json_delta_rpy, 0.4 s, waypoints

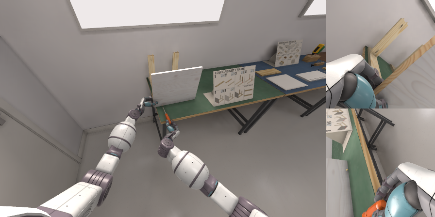R 679 -26 812, 94 33 -4, 23 -74 -64, 12, tips 23 38 153, 33 73 154, 8 68 154. L 862 96 861, 44 -87 -24, -89 -45 0, 12, tips 22 -43 152, 34 -74 155, 10 -76 154. Base. Head 2 46. Camera 128 3 1536, 69 3 -72, 4 -100 0

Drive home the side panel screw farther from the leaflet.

{"right": {"position": {"x": -0.1, "y": 0.2, "z": -0.5}, "rotation": {"roll": -7.1, "pitch": -2.4, "yaw": 0.4}, "grip": 0.09, "thumb": {"thumb_x": -0.4, "thumb_y": -0.7, "thumb_z": 0.0}, "index": {"index_x": -0.2, "index_y": -0.1, "index_z": 0.1}, "middle": {"middle_x": 0.1, "middle_y": 0.9, "middle_z": 0.0}}, "left": {"position": {"x": -1.5, "y": -1.3, "z": 0.7}, "rotation": {"roll": -0.1, "pitch": 0.0, "yaw": -0.3}, "grip": 0.00, "thumb": {"thumb_x": 2.4, "thumb_y": -25.3, "thumb_z": -9.7}, "index": {"index_x": -2.7, "index_y": 16.3, "index_z": -6.3}, "middle": {"middle_x": -1.6, "middle_y": 14.9, "middle_z": -6.3}}, "base": {"forward": 0.1, "left": -0.1, "turn_left": 0.0}}
